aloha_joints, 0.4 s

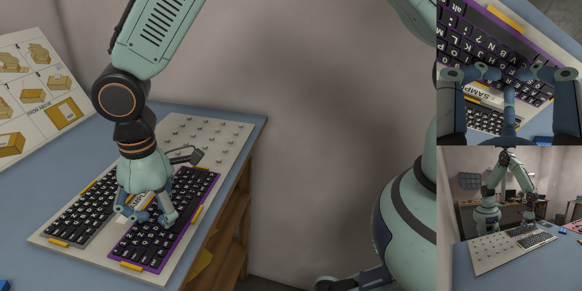R joints -19 35 101 -6 39 -68, 442 156 24, -6 -4 -100, -2 100 -4, 26, tips 0 -21 132, 18 10 133, -18 11 133. Torso joints 249. Base. Camera 180 513 435, 31 -80 -52, -94 -35 -2
[-0.327, 0.617, 1.761, -0.105, 0.689, -1.184, 0.18, 0.000, -0.021, 0.132, 0.018, 0.010, 0.133, -0.018, 0.011, 0.133, 0.249, 0.000, 0.000, 0.000]

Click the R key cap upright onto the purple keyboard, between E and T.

[-0.327, 0.668, 1.719, -0.123, 0.758, -1.172, 0.18, 0.000, -0.021, 0.132, 0.018, 0.011, 0.133, -0.018, 0.010, 0.133, 0.249, 0.000, 0.000, 0.000]
